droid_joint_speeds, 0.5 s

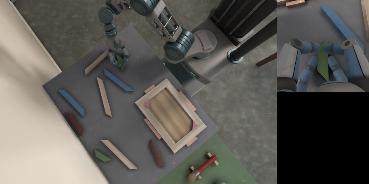R joints 17 53 40 102 -66 62 46, 465 -200 883, 22 68 -70, 53 -68 -51, 31, tips 0 -21 155, 18 0 153, 0 28 157, -28 0 157. Torso joints 544. Base. Camera 609 138 1878, -11 -14 -98, -79 61 0

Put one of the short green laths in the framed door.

[0.05, -0.06, -0.24, 0.10, -0.23, 0.03, 0.28, 0.91, 0.000, -0.002, 0.000, 0.000, 0.000, 0.000, 0.000, -0.002, -0.001, 0.000, 0.000, 0.000, 0.000, 0.000, 0.000, 0.000]
